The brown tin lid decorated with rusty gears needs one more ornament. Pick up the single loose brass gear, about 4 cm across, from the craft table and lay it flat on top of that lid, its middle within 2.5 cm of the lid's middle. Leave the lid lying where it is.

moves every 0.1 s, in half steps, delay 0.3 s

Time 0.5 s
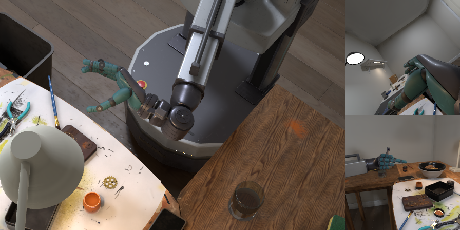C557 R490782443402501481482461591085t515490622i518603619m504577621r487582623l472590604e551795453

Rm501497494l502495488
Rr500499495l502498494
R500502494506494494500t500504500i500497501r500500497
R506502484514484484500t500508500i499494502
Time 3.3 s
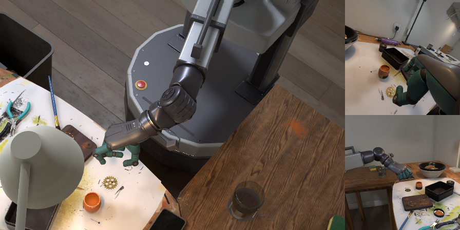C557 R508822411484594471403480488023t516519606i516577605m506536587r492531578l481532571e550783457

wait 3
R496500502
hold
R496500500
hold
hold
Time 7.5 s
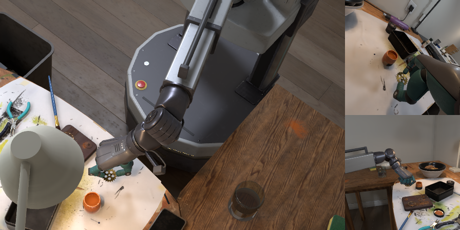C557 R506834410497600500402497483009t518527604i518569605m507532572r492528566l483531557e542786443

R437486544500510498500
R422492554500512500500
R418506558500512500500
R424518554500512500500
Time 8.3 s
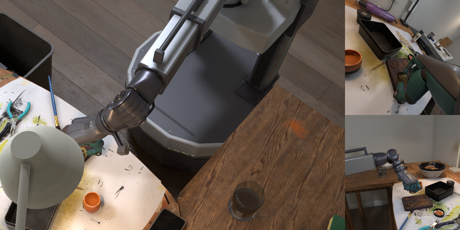C557 R485833425498600499400498495009t518527604i518569605m507532570r493529565l484531557e524785453

hold
hold
hold
hold
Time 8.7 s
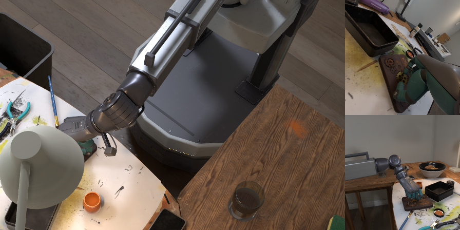C557 R480840428498600500400498500009t518527604i518569605m507532570r493529565l484531557e521791454

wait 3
Rt500504499i501495498
R500498500t500501500i500501500r500499500
R500496500t500499500r500500499
R500492500r500500499
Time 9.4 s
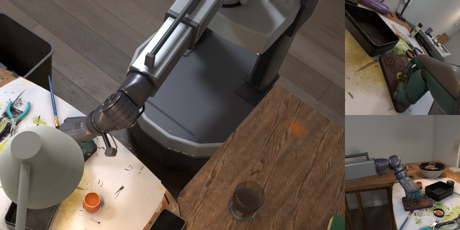C557 R480840428497600500400497500009t518527604i518569605m507532570r493529565l484531557e521791454

R498484500t500497500i500502500m500500502r500501501l500500501
R500474502498500502500t499495501i499505500m500501508r499501505l499500506
R506452510486500508500t499492502i499508500m500501511l500499507
R511432518474500515500t498490503i498510503m500502511l499501508
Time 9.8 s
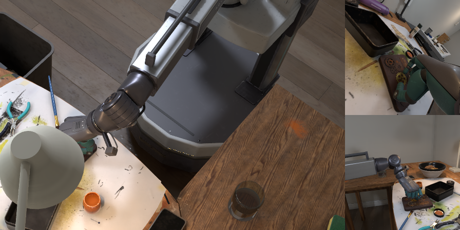C557 R481838428497600500400497500010t518526604i518570605m507533570r493529565l484531557e521790454

R517424528469500519500t498491504i498508505m500503508r500500505l500501504
R519430531472500517500m500503506r500500505l500501503
R511458520482500511500l500501502
R502488506r499501503l500501502
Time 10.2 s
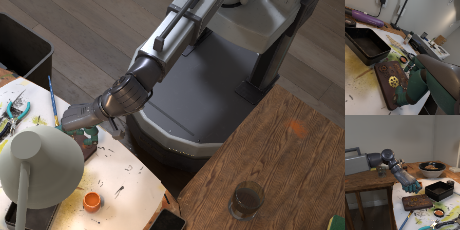C557 R482826431489599487401489501026t516516607i516580607m507534582r492530571l482531564e525783461

R498500498498500500500r499502503l500501505
hold
hold
hold
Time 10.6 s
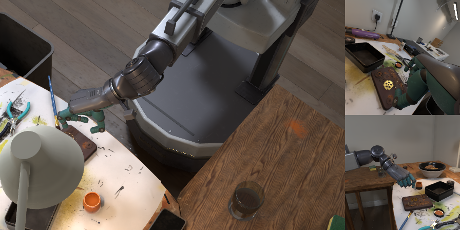C557 R484819433483595476402483502032t515512609i515583610m507536586r491530576l482532567e532779471

hold
hold
hold
hold
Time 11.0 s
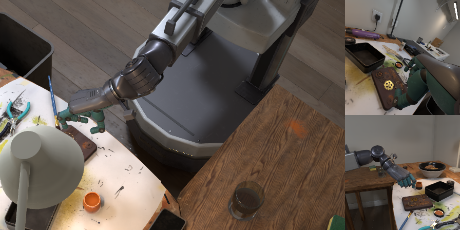C557 R484819433483595476402483503032t515512609i515583610m507536586r491532579l482532570e531779471

hold
hold
hold
hold
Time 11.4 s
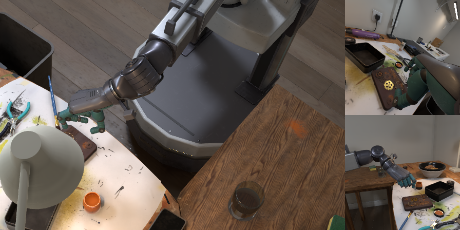C557 R484819433483595476402483503032t515512609i515583610m507536586r491532579l482532570e531779471

done
